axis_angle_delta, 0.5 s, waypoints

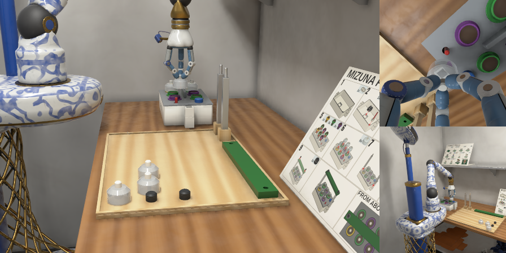R 486 75 178, -1 -1 -100, 95 32 -1, 9, tips 0 -12 145, 11 6 145, -12 6 145. Base. Camera 315 -1283 394, 14 95 -28, 99 -15 0

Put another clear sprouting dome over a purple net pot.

position: 6.4 13.3 0.0; rotation: 0.17 -0.07 0.98 2.9; gripper: 0.0; thumb: 0.0 0.6 -0.3; index: -0.7 -0.4 -0.4; middle: 0.8 -0.4 -0.4
base: 0.0 0.0 0.0
